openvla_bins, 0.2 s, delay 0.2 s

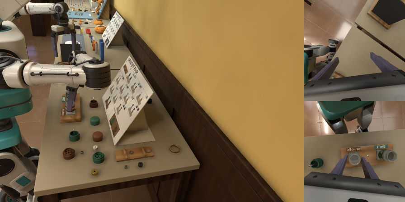R -402 20 1109, -32 82 48, -6 -52 85, 56. L -540 -305 1392, -11 86 51, 51 -39 77, 128. Base. Camera 693, 11 -85 -51

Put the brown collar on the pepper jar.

131 114 122 128 127 126 125 128 128 128 128 128 128 255 128 128 128
